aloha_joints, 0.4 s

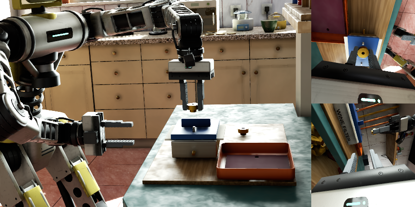R joints 57 39 -125 127 -57 -91 20, 373 -78 83, 95 30 0, 0 1 100, 40. L joints 98 4 -101 61 -78 85 154, 527 2 151, 0 0 -100, -99 -16 0, 30. Torso joints 388. Base. Camera 1087 -1208 469, -47 85 -22, 88 47 -6
[1.716, 0.077, -1.767, 1.058, -1.356, 1.484, 2.689, 0.27, 1.000, 0.673, -2.176, 2.218, -0.999, -1.584, 0.348, 0.36, 0.388, 0.000, 0.000, 0.000]

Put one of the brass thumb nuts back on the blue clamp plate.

[1.708, 0.075, -1.769, 1.056, -1.359, 1.476, 2.699, 0.18, 1.000, 0.674, -2.176, 2.218, -1.000, -1.583, 0.348, 0.36, 0.388, 0.000, 0.000, 0.000]
